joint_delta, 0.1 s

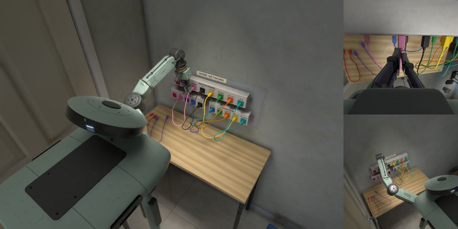R joints -52 112 76 61 -114 -101 -18, 817 146 320, 15 -21 -97, 0 -98 21, 3. Torso joints 588. Base. Camera -167 -499 1123, 59 48 -65, 59 -81 -6

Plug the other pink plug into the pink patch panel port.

R492499493512501504496524 B500500500
